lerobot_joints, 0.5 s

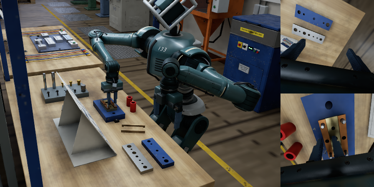R joints 90 41 -109 131 -103 76 1, 307 -129 60, 0 0 -100, 100 2 0, 25. L joints 113 96 -91 127 -78 109 -137, 287 401 239, 0 0 -100, -18 98 0, 110. Torso joints 377. Base. Camera 821 1221 809, -41 -80 -43, -90 44 4
{"right_j1.pos": 89.7, "right_j2.pos": 41.4, "right_j3.pos": -108.6, "right_j4.pos": 131.2, "right_j5.pos": -102.8, "right_j6.pos": 76.1, "right_j7.pos": 0.6, "right_grip.pos": 23, "left_j1.pos": 112.7, "left_j2.pos": 95.8, "left_j3.pos": -90.8, "left_j4.pos": 127.0, "left_j5.pos": -78.1, "left_j6.pos": 108.7, "left_j7.pos": -136.6, "left_grip.pos": 100, "t1.pos": 376.8, "forward.pos": 0.0, "left.pos": 0.0, "turn_left.pos": 0.0}

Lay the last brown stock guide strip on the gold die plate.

{"right_j1.pos": 91.9, "right_j2.pos": 42.2, "right_j3.pos": -106.7, "right_j4.pos": 132.4, "right_j5.pos": -99.6, "right_j6.pos": 77.7, "right_j7.pos": -0.4, "right_grip.pos": 62, "left_j1.pos": 112.7, "left_j2.pos": 95.9, "left_j3.pos": -90.7, "left_j4.pos": 127.0, "left_j5.pos": -78.1, "left_j6.pos": 108.7, "left_j7.pos": -136.6, "left_grip.pos": 100, "t1.pos": 376.8, "forward.pos": 0.1, "left.pos": 0.1, "turn_left.pos": 0.0}
